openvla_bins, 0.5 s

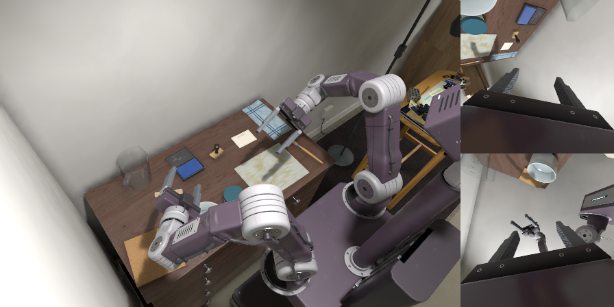R 128 -43 1009, -68 70 -20, 70 71 10, 84. L -134 80 917, 3 -54 84, -74 -58 -35, 82. Camera 1098, 6 -60 -79

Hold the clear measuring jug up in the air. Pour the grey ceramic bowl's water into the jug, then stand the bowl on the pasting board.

107 156 141 186 94 107 155 95 111 156 98 103 184 146
